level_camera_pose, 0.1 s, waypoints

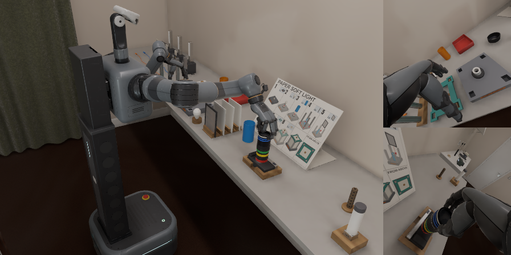R 310 718 1168, 0 100 1, 54 1 -84, 45, tips 16 15 124, 26 76 124, 6 77 124, -14 43 56. L -85 732 1813, 0 100 0, -84 0 -54, 96, tips 17 13 122, 29 -106 123, 6 -107 125, -18 -107 121. Base. Camera 902, 0 51 86, 100 0 0
R578680542500600501554501416045t500500500i500500500m500500500r500500500 L479683703500600500416500446096t500500500i500500500m500500500r500500500 B500500500

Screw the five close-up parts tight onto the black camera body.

R577681542500600500513500401031t501521497i499491499m500490498
